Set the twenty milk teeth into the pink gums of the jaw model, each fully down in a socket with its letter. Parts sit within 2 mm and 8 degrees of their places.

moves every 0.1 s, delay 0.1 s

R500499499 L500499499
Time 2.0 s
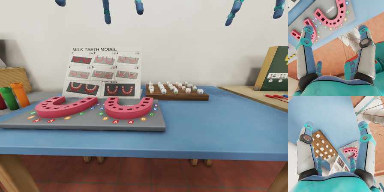C519 R579469328501600500403500477126t500427623i572500623m500572623r428500623e628429277 L485472311500600500597500524126t500573623i573500623m500427623r427500623e426432272 E487519

Ri502500499r498500499
Ri509500496r491500496
Ri512500494r488500494
Ri520500488r480500488
hold
Ri512500491r488500491
hold
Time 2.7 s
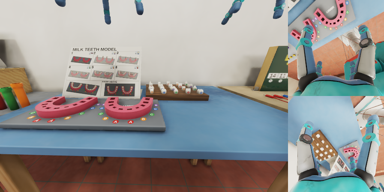C519 R579469328501600499403500477126t500427623i591500613m500572623r409500613e628429277 L485472311500600500597500524126t500573623i573500623m500427623r427500623e426432272 E487519

hold
Ri502500498r498500498
B501500504
B505500516
Ri503500497r497500497 B509500533
R498499501i503500497r497500497 B513501547
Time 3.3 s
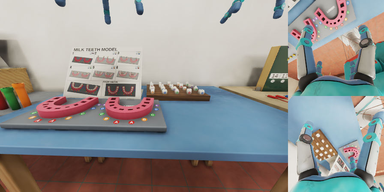C519 R579469328500600500403500477126t500427623i594500610m500572623r406500610e628429277 L485472311500600500597500524126t500573623i573500623m500427623r427500623e425432273 E487519

L498499500 B517503558
B519504563
B520506562
B520508554
B518511543
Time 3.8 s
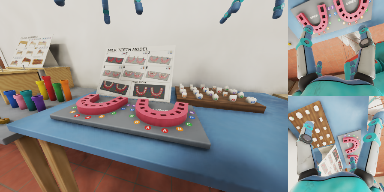C519 R578469328501600499403500477126t500427623i594500610m500572623r406500610e628429277 L484472311500600500597500524126t500573623i573500623m500427623r427500623e425432272 E487519

B516513531
B514515519
L501499500 B510516505
R502499498 B506517494
hold
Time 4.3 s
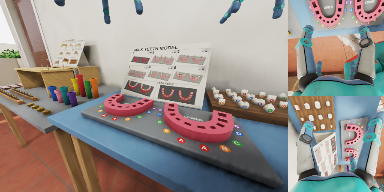C519 R578470328501600499403501477126t500427623i594500610m500572623r406500610e628428276 L484472311501600500597499524126t500573623i573500623m500427623r427500623e426432272 E487519

hold
hold
hold
hold
hold
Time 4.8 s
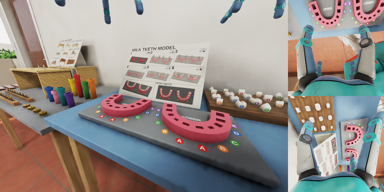C519 R579469327501600499403500477126t500427623i594500610m500572623r406500610e628429277 L485472311500600500597500524126t500573623i573500623m500427623r427500623e426432272 E487519

hold
B500500500
R500499499
R498499497500498502500
R494500498499496505500
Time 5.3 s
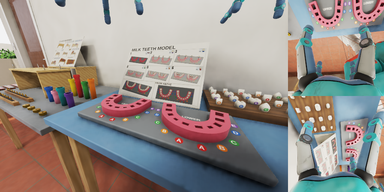C519 R578469327500600500403500476126t500427623i594500610m500572623r406500610e628429277 L485472311500600500597500524126t500573623i573500623m500427623r427500623e426432272 E487519

R491501498499494507500
R488501496499491509500
R484501494499489512500
R481501494499488514500
R479499494500486516500
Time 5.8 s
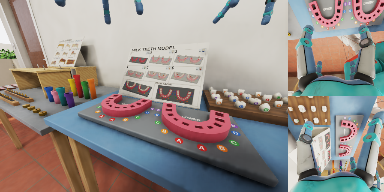C519 R572471326486599496408485464126t500427623i594500610m500572623r406500610e629431277 L485472311500600500597500524126t500573623i573500623m500427623r427500623e426432272 E487519

R476497494501485519500
R474494493503485522500
R474490493504486524500
R474486493506486526500
R475482495508487528500
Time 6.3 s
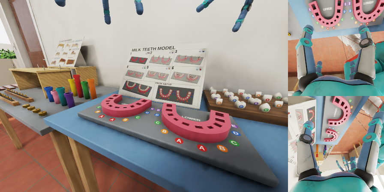C519 R558469323452587491433456440126t500427623i594500610m500572623r406500610e633435276 L485472311500600500597500524126t500573623i573500623m500427623r427500623e426432272 E487519

R476477497510489529500
R479472499512492530500
R483468502514495530500
R488465507516499530500
R494464511517503529500
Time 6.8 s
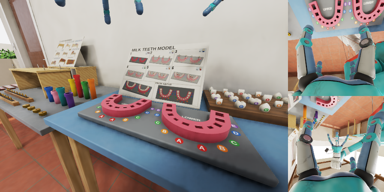C519 R544455322414551493475446420126t500427623i594500610m500572623r406500610e638441273 L485472311500600500597500524126t500573623i573500623m500427623r427500623e426432272 E487519

R499465513517507527500
R503467515517511524500
R507471516517513520500
R511477517516515516500
R514483520514519513500
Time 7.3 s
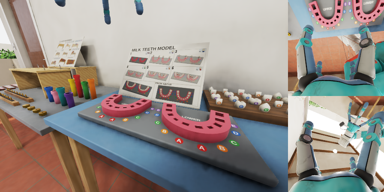C519 R543436331401504516483465408126t500427623i594500610m500572623r406500610e642445268 L485472311500600500597500524126t500573623i573500623m500427623r427500623e426432272 E487519

R517490521512521509500
R521497522509522504500
R523504522507523499500
R523512520504523494500
R524520517501522490500
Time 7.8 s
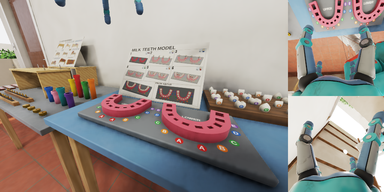C519 R554432344416486552451481415126t500427623i594500610m500572623r406500610e645448262 L485472311500600500597500524126t500573623i573500623m500427623r427500623e426432272 E487519

R524527512499520486500
R523533508496518482500
R521538503493514479500
R520545497490511475500
R519545491489507474500e500493487
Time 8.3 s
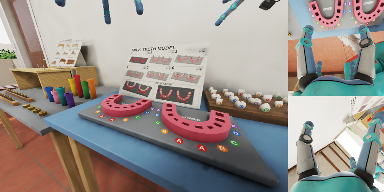C519 R567449351438510578422497438126t500427623i594500610m500572623r406500610e647448255 L485472311500600500597500524126t500573623i573500623m500427623r427500623e426432272 E487519

R520546486487504474500e500493487
R527549482484503472500
R536546480483502472500
R543543477482501472500
R544538473481499474500
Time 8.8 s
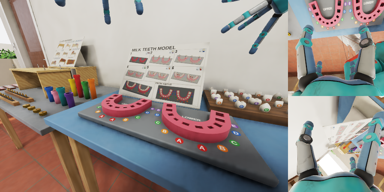C519 R582477343462556574422523442126t500427623i594500610m500572623r406500610e648446247 L485472311500600500597500524126t500573623i573500623m500427623r427500623e426432272 E487519

R541532469480498478500
R536528466480496481500
R531523464480494484500
R527518464480493487500
R523513465481493489500e500500492
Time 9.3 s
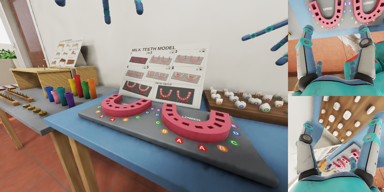C519 R604495325488589544437528427126t500427623i594500610m500572623r406500610e647443239 L485472311500600500597500524126t500573623i573500623m500427623r427500623e426432272 E487519

R519509466483493492500e500501493
R515506469484493494500
R512504472486493496500
R510503476488494497500
R508501480490495498500
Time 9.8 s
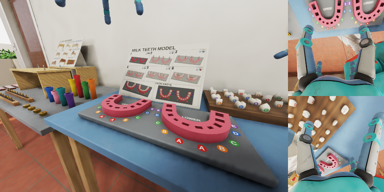C519 R615501305498599511452509412126t500427623i594500610m500572623r406500610e646442234 L485472311500600500597500524126t500573623i573500623m500427623r427500623e426432272 E487519

R506500484492496499500
R504500489495497499500
R502499494497498499500
hold
R500499499
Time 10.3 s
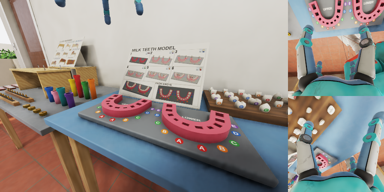C519 R618502299500600500458500409126t500427623i594500610m500572623r406500610e646442232 L485472311500600500597500524126t500573623i573500623m500427623r427500623e426432272 E487519

R500499499
hold
hold
hold
R500498499
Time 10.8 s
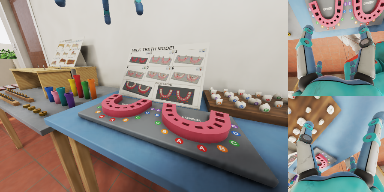C519 R618502299500600500458500409126t500427623i594500610m500572623r406500610e646442232 L485472311500600500597500524126t500573623i573500623m500427623r427500623e426432272 E487519

hold
R500498499
hold
hold
R503500503t500503500i502500498m500498500r498500498 L499499498
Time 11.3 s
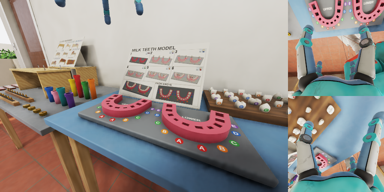C519 R618502298500600500458500409126t500427623i594500610m500572623r406500610e646442232 L485472311500600500597500524126t500573623i573500623m500427623r427500623e426432272 E487519

R506501507t500511500m500489500 L497499497
R508502511t500512500m500488500 L495498497
R510504514t500511500m500489500 L493498496
R514505518t500508499m500490499 L492499495
R516506522t500506500m500489500 L492499494
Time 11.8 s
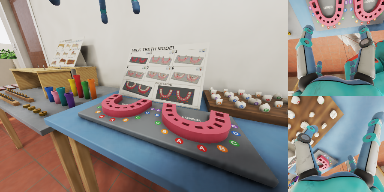C519 R621503303500600500458500409107t500439623i594500611m500561624r406500611e647442236 L482472310500600500597500524126t500573623i573500623m500427623r427500623e423432271 E487519

R517507523t500505500m500489500 L493499494
R517508523t500505500m500488500 L493499495
R517508523t500506500m500489500 L492498495
R517508523t500507500m500489500 L492498495
R516508523t500508500m500488500 L492499495
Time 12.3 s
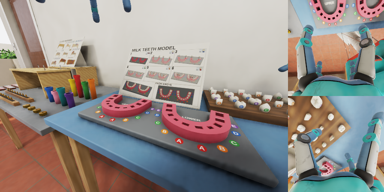C519 R630508316500600500458500409083t500448623i594500611m500545623r406500611e648445247 L478472307500600500597500524126t500573623i573500623m500427623r427500623e418432270 E487519

R516509522t500508500m500489500 L493499494
R517510522t500508500m500494500 L492498495
R516510522t500511500m500496500 L492499495
R515512522t500503500m500497499 L492499495
R515513520t500504499i501500499m500491498r499500499 L492499494
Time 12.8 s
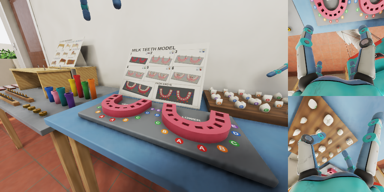C519 R639514329500600500458500409058t500461623i594500611m500533623r406500611e647450258 L474472305500600500597500524126t500573623i573500623m500427623r427500623e413432268 E487519

R514513517t500504500i503500498m500499500r497500498 L493499494
R511512514t500504499m500497499 L493498495
R508512510t500507499i501500499m500493498r499500499 L492498495
R505510507t500501500i502500499m500501500r498500499 L492499494
R502507503t500501501m500504501 L492499494
